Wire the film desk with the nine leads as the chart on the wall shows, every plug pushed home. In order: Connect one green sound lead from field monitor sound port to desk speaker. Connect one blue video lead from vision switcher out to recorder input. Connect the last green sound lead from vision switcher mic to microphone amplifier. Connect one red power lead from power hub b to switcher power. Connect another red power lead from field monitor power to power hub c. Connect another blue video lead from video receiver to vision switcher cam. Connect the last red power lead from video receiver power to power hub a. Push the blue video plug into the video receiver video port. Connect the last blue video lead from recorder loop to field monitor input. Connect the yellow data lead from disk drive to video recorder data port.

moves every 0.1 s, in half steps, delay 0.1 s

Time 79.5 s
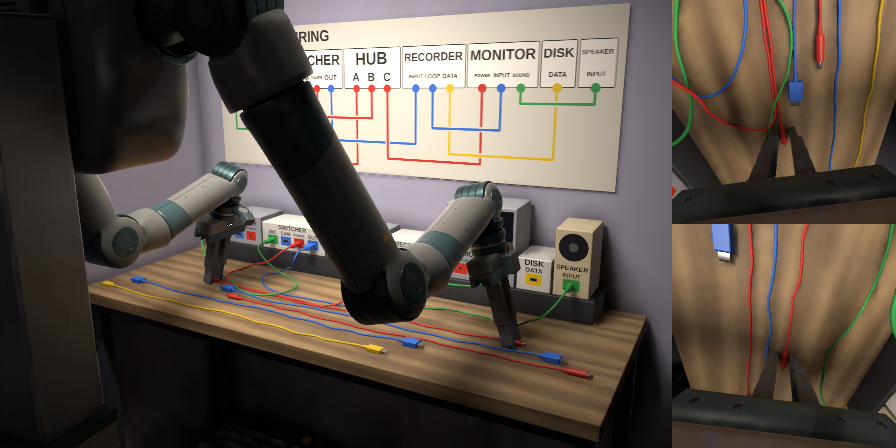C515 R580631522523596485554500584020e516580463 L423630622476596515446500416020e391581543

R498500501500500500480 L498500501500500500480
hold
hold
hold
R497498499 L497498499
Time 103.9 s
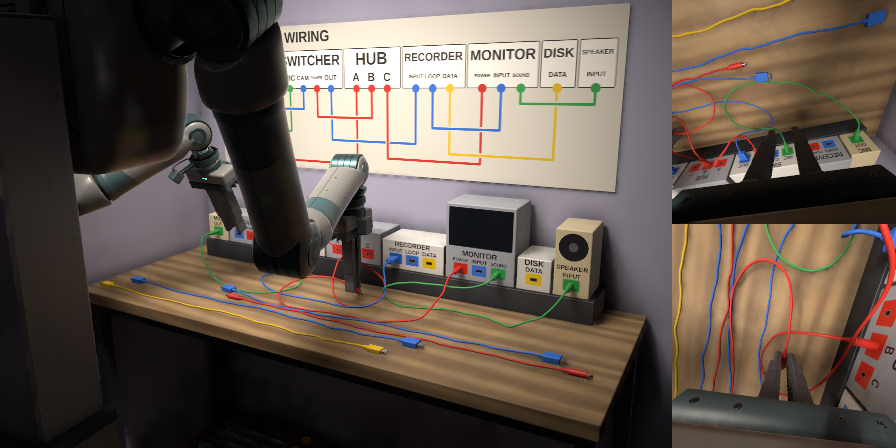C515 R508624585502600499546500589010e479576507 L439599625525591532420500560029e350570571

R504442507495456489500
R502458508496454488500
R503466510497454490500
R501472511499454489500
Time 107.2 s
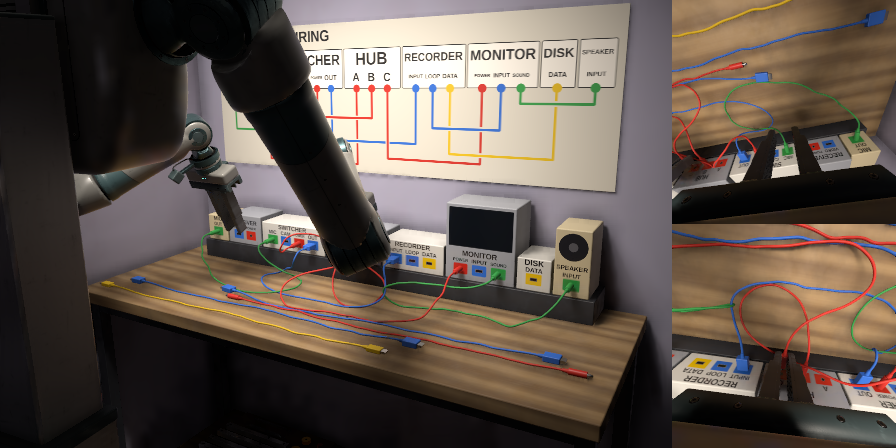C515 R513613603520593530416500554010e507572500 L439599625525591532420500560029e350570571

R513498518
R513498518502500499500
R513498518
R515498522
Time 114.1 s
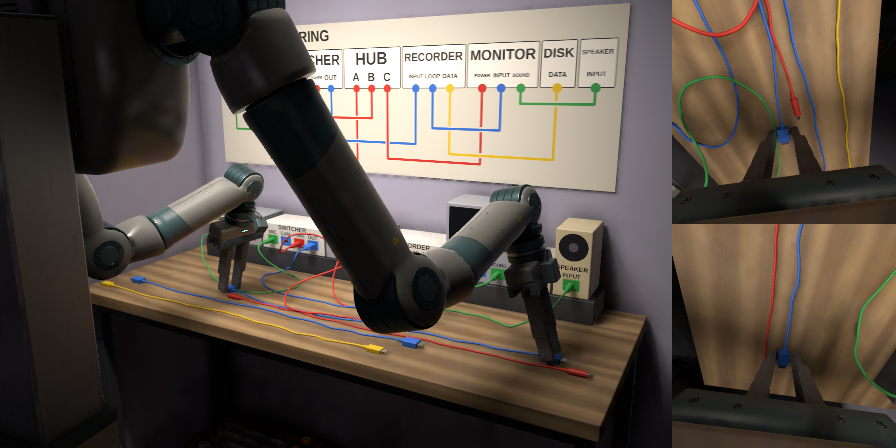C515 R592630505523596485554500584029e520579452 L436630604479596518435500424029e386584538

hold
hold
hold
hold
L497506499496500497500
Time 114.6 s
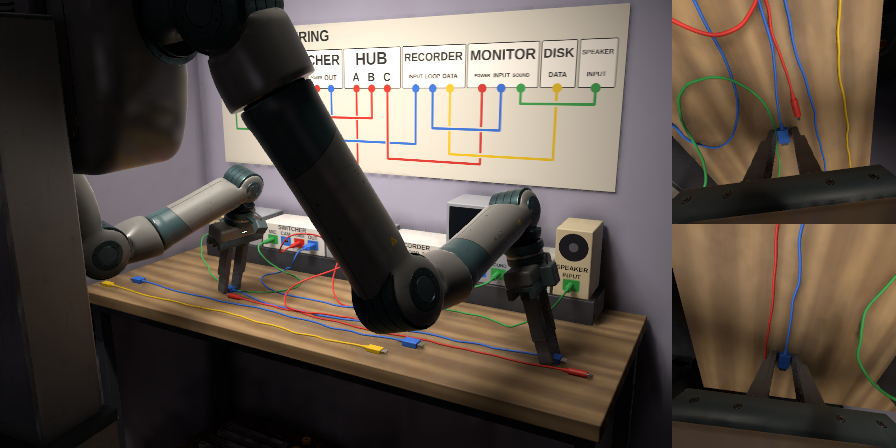C515 R592631505523596485554500584029e520579453 L436630604480596519435501424029e386584538

L497506499492500493500
L496504502487500487500
L496502502484500481500
L496500502484500481500
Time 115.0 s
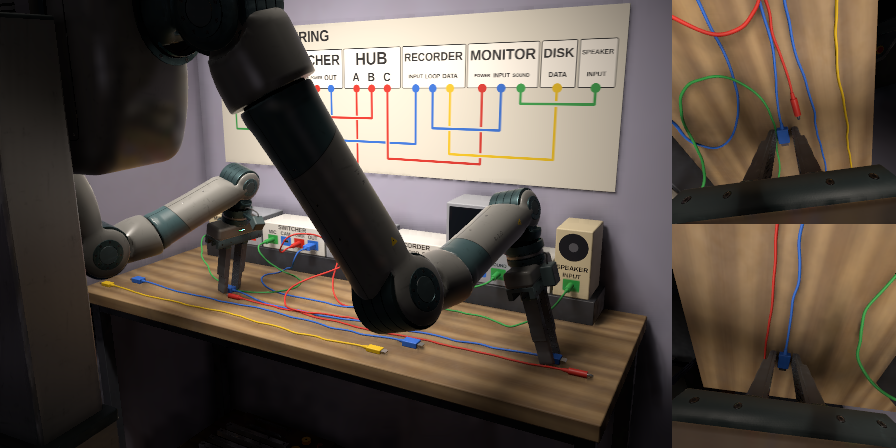C515 R592631505523596485554500584029e520579453 L436630604484598514435500424029e386584538

L498500501488500486500
hold
L498498501496500496500
hold
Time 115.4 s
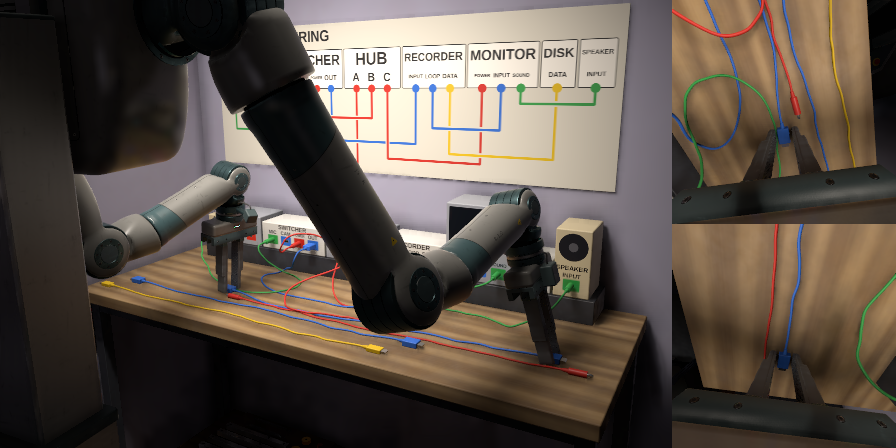C515 R592631505523596485554500584029e520579452 L436630604492599508435500424029e385584539

hold
hold
R497498499500500500471 L497498499502500499471
hold
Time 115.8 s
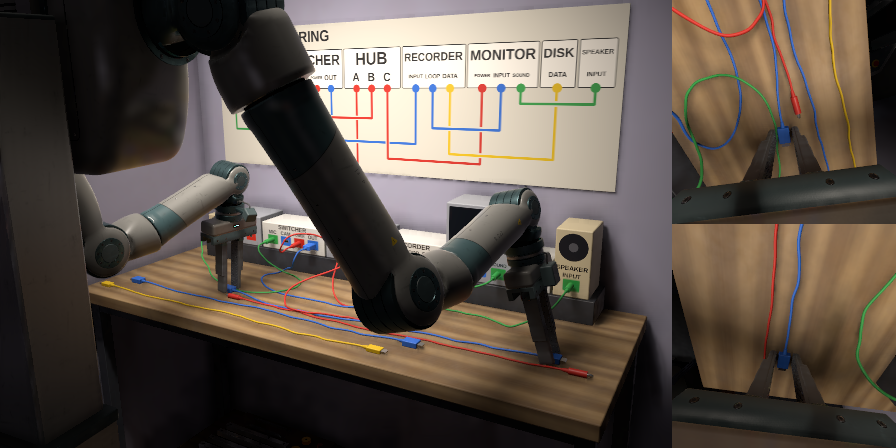C515 R592631505523596485554500584029e520579452 L436630605492599507435500424029e385584539

hold
hold
R497496499
R496488500505500497500 L499490498503500496500
R495474503510500493500 L501478497510502493500
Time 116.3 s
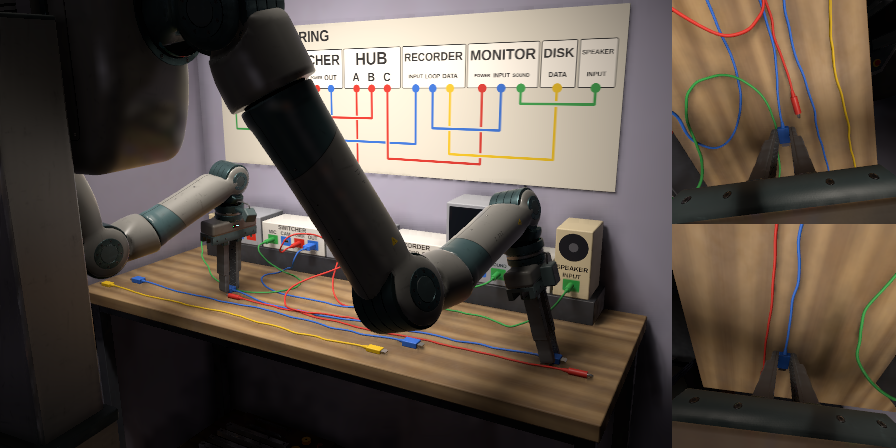C515 R592630505523596485554500584020e520579452 L436630605493599507435501424020e385584539

R491452509521498488500 L504456500519502484500
R487432522527496482500 L507438505525504479500
R475430553528490484500 L514434529523508480500e479502502
R467438586521484488500 L521442552517514485500
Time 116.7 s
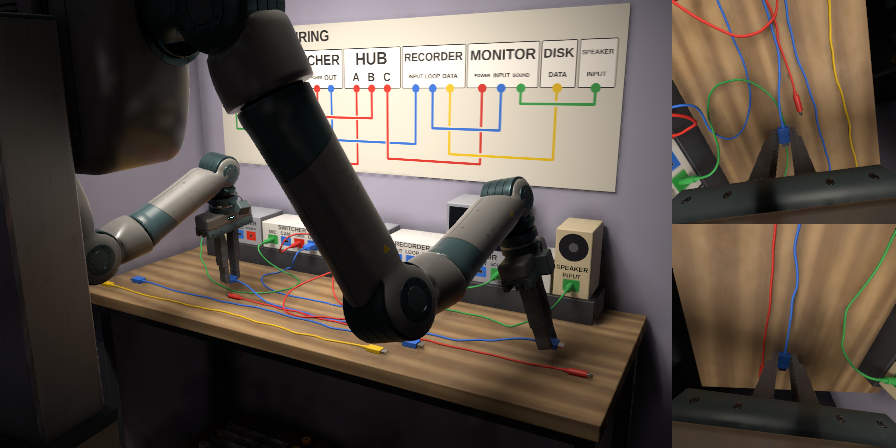C515 R591624506529596495553489584020e517580448 L437624605500599516434512426020e382586535

R460450613514480493500 L528452575511520490500
R460458627509476496500e507496564 L529460586505522493500
R457460629507476496500e510494569 L529462586504522494500
R451462627507474496500 L527462582504522494500
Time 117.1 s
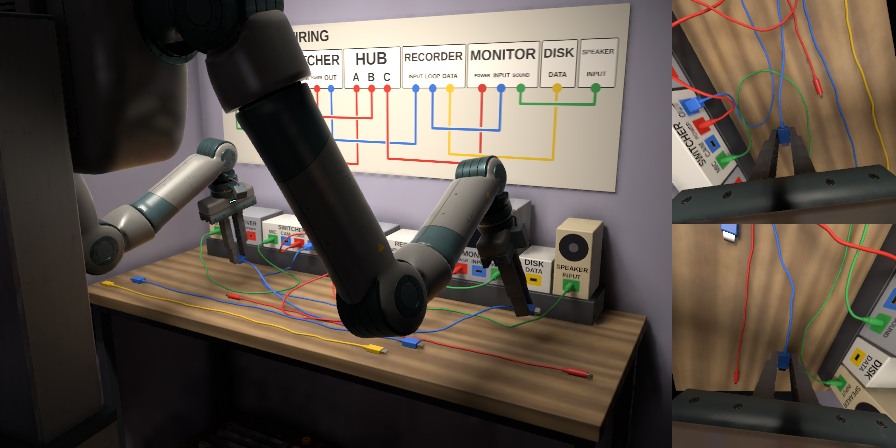C515 R585614526535593508541477588020e515581454 L442615618510597523428523435020e382583543

R441462621506474499500 L522462576504524496500
R433462616506472499500 L516466573504526496500
R421464611503470501500 L509472563501526497500
R410468603500468500500 L503476555499528498500
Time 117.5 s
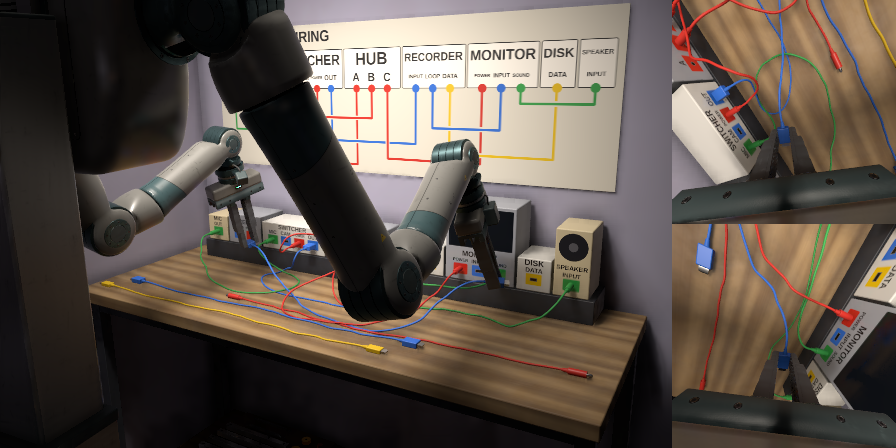C515 R577609545534593516529474592020e515580466 L446609629515596523421525445020e384578555

R399472593498468501500e485494559 L494482543498528501500
R388474580496468500500e482496554 L487488533499530503500
R381476570496468500500 L482492522498530505500
R375478564494468501500 L477494516498530505500
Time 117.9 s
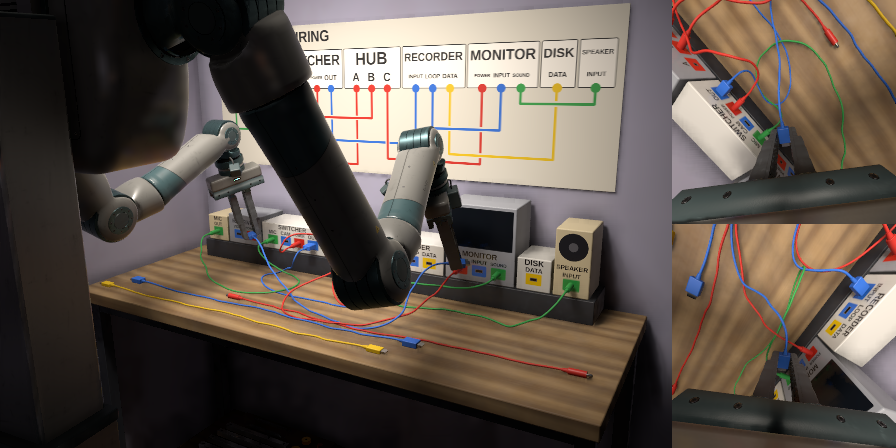C515 R558604563530593521509475597020e512579476 L446606638518596519411524461020e382573564

R375480562492468502500 L476496514497528508500
R374480560492468502500 L474498515497528508500
R375482559491466500500 L476498514497530508500
R375480560491466500500e467488559 L476496514499530507500
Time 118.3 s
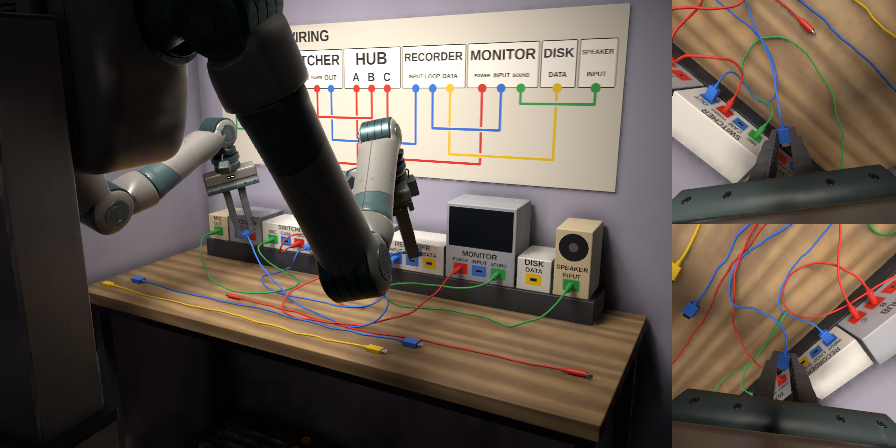C515 R537601574526594522490480597020e507579485 L442606641516598515405520476020e379570569

R373482559491466500500e466486562 L475498512499530507500
R373480559493468499500e463484565 L475498512499530507500
R375482558493468499500 L475496512499530507500
R375480560493468499500 L475498512499530507500
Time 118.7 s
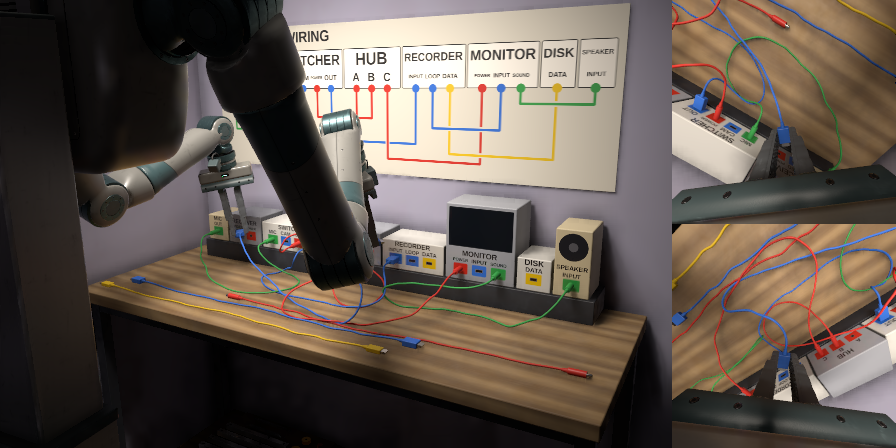C515 R516598585523595522471485595020e500577495 L438606644514598512401515494020e375567574

R375480559493468499500 L477498512500528509500
R375480560494466496500 L475496512502528508500
R375484560494466496500 L477496512502530508500
R379488562494466496500 L475496512502530508500
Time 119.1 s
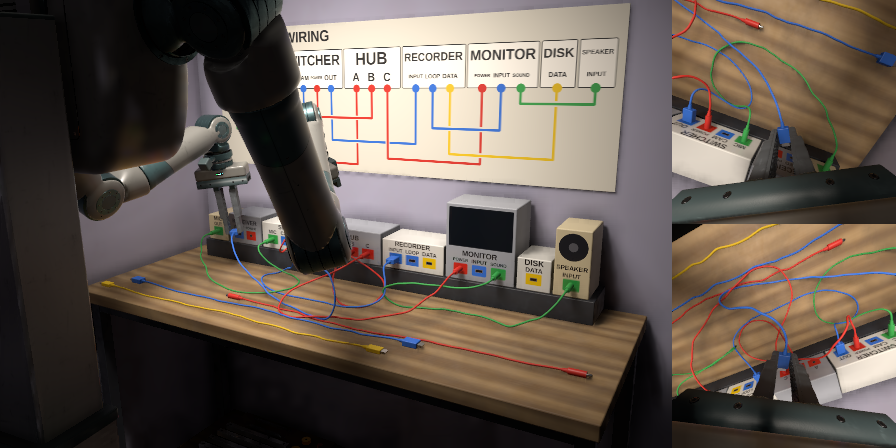C515 R495595595520596521453490588020e492574507 L434606646511599510401510511020e372564578

R383498571494468496500e451460569 L478498513502530508500
R390510579494468496500e452456571 L478498513502530508500
R400526587494468496500e454452570 L478498513502528508500
R412538593496470497500 L478496511501526506500
